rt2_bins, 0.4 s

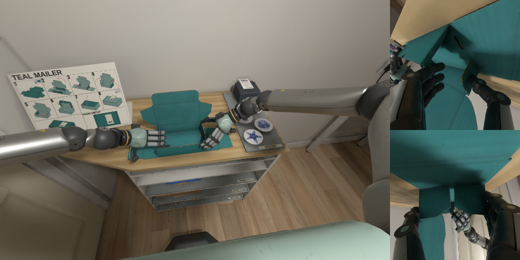R 564 -109 50, -3 81 -59, -100 -3 0, 126, tips 0 -78 143, 23 60 147, 0 69 148, -23 68 149. L 573 92 54, 41 -68 -61, 57 71 -41, 47, tips 0 36 145, 23 -28 146, 0 -29 146, -23 -29 146. Base. Head -8 50. Camera 130 -10 608, 64 -9 -77, -14 -99 0

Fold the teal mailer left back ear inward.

0 128 127 128 128 128 128 25 128 128 128 128 128 128 128 128 128 128 128 128 138 106 129 128 127 132 185 128 126 128 128 130 128 128 131 128 128 131 128 128 128 128 128 128
